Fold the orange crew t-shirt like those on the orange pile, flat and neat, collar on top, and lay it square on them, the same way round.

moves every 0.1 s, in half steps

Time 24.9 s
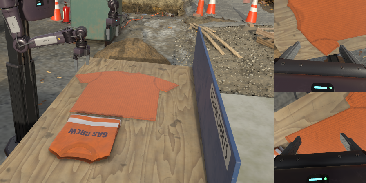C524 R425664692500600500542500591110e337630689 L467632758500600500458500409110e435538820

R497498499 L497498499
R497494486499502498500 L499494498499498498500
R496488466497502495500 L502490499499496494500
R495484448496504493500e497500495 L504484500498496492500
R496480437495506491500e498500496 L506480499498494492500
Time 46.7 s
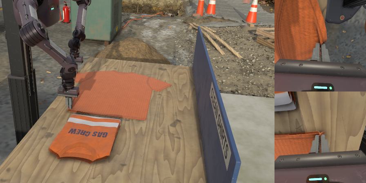C524 R415706635500600500401500511004e390585584 L398706767500600501401500511004e406583824

R459500504 L459500504
R457500504 L457500504e476504510
R457500504 L457500504
R460498505 L458498506
R463496503 L462496504
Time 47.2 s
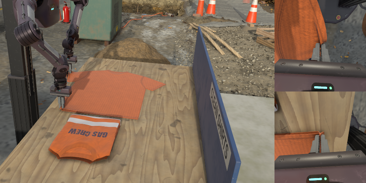C524 R404706636500600500401500511004e385585582 L387706768500600501401500511004e401584826

R466496504 L465496503e480502506
R471496504 L472496503e479500507
R479496502 L480496504
R485496501 L486496503
L491498500
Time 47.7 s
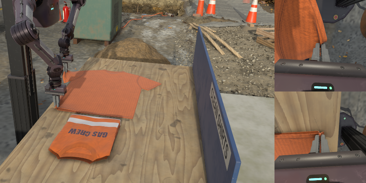C524 R397705637500600500401500511004e382584581 L380705769500600500401500511004e397583827

hold
hold
hold
hold
hold
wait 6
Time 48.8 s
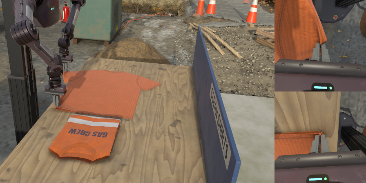C524 R397705637500600500401500511004e382584581 L380705769500600500401500511004e397584827

R497496499 L498486501
R497492499500502500500 L500472500498500501500
R500488500 L503464501
R500486500 L506460499
R502486499 L511458499
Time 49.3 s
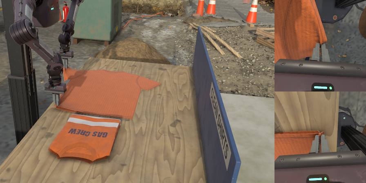C524 R397702637500600500401500511004e381583580 L382696768500600500401500511004e394578830

R504486500 L515456499
R506486499 L521454498
R508486498 L528452497
R511486499 L534452496
R512484498 L542454494
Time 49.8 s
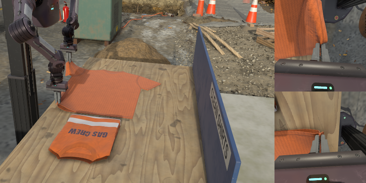C524 R400699637500600500401500511004e381581580 L390683768500600499401500511004e390569833

R514486497 L550456492
R516488496501500502500 L557458493501500502500
R520488499500500504500 L564460493502500504500
R521488498501500506500e523496506 L569464493501500506500
R523490497501500506500 L575472492502500508500
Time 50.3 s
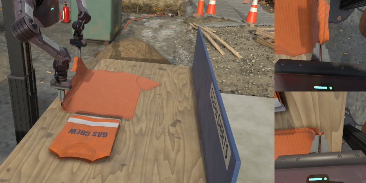C524 R406695636497600501401497512004e383580580 L408673765497600500401497511004e396568832

R523492497500500509500 L579478492503500510500
R524494499499500512500 L584484492501500511500e564510471
R526496498502500512500 L586490491502500512500
R525500496502500512500 L587496490503500514500
R525502496501500515500 L585504489503500514500
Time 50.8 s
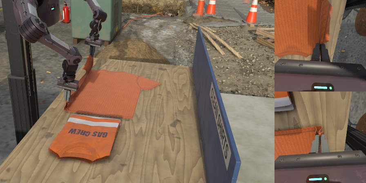C524 R413695635486599502402485511004e391581583 L432670763485599502402485511004e412572824

R526502498501500515500 L582512488502500512500e569508450
R524504499501500515500 L580520489500500513500e574494443
R521506498501500515500 L579524490501500515500e574496434
R521508498501500515500 L572530491503500514500e568502428
R519510497502500512500 L564536493502500512500e562498424
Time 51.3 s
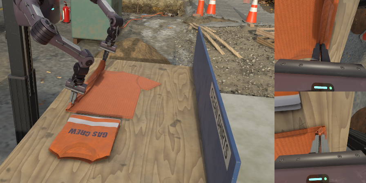C524 R420696635471596503405471511004e400584589 L454677760471596503405471510003e431572808

R516512496502500512500 L561538495501500511500e558500417
R512512498502500512500 L554540494501500511500e547514414
R512512501501500511500 L546544496503500510500
R509514500500500509500 L538546498502500508500
R506514499499500507500 L529546499501500506500
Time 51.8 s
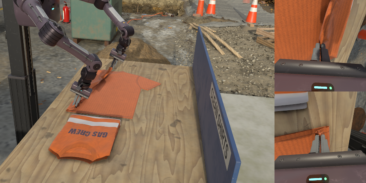C524 R424700634462592505408461511004e407587596 L468689758461592504409461510003e443577785

R504512500501498506500 L522546500500500504500
R504510500501500506500 L518544500502500504500
R502510499 L512540501
R500510500499500503500 L504538500501500502500
R500510500 L501534502
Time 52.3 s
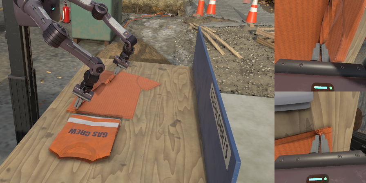C524 R425703634458591505410458511004e410590600 L472701758458590505410457510003e442590764

R500508500 L502526499
R498504501 L498512501
hold
hold
hold
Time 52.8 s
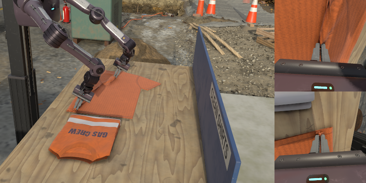C524 R425705634458591505410458511004e410591601 L472705758458591505410458510003e439596755

hold
hold
hold
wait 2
R504496503500500496500 L495496503498498496500e506492515
R507494501501500493500 L499494503499500494500e511482530
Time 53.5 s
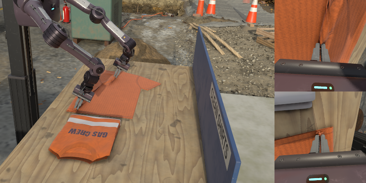C524 R426704634460591505409460510004e410590601 L473705758460591504409459510003e439595757

R509494500500500491500 L502492504498500492500e512480541
R507496501498500492512 L503492501497500490513
R504496500499500494500 L500492500500500491500
R501496502499500494528 L498492501499500494529
R500496500499500494500 L496494500500500496500
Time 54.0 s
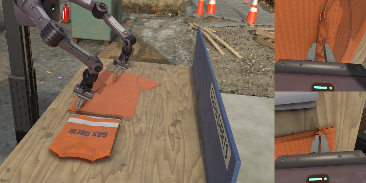C524 R428704634466594504407466511012e408589598 L474703758466594503406466510028e442590769

R497494499 L496494500500500496500
hold
R498498501
hold
hold
hold
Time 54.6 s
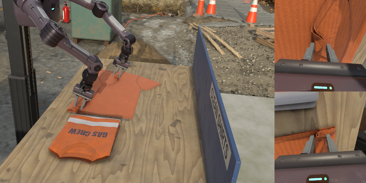C524 R428703634467594504406467511032e408588597 L474703758468595503406468510032e442589772

hold
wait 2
L494496501
hold
L495496503
hold
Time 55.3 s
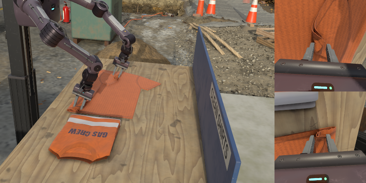C524 R428703634467594504406467511032e408588597 L474703758468595503406468510032e442588773

hold
hold
R506500499498500488500 L504504500500500491500
R514504497497500477500 L512508498499500480500
R521504498498500474500 L519506497496500475500
R530504498497500472503 L526504498496500475500
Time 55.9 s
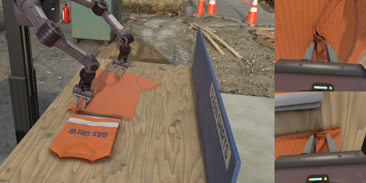C524 R431704633480598502403480511032e404587593 L477704757479598502403479511032e441587781

R537504497496500475500 L533502498498500474500
R542502494497500477500 L538502496497500477503
R546500496499500480500 L542500494497500481500
R546498494499500485500e513496507 L541498496499500485500
R546496494 L540496495
